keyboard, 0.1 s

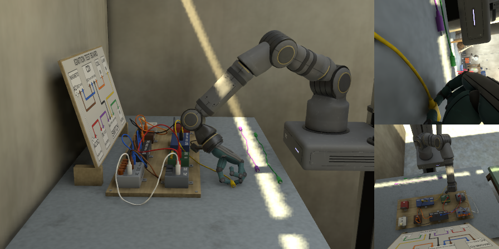R 133 468 1107, 5 85 -52, 100 0 10, 3, tips 15 27 90, 16 48 92, 5 37 54. Base. Camera 470, 0 26 97, 100 -1 0

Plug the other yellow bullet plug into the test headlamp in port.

> r2 x3
